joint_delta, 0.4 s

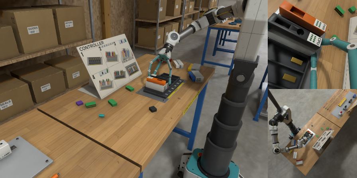R joints 68 46 -102 101 -69 29 -148, 444 56 924, 3 74 -68, 100 -3 1, 88, tips 0 -107 194, 20 12 200, -15 13 199. Torso joints 460. Base. Camera -15 967 1398, 48 -74 -48, -83 -55 2

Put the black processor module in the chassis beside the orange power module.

R511498495502488502514485t500531510i493481496m501481496 B500500500
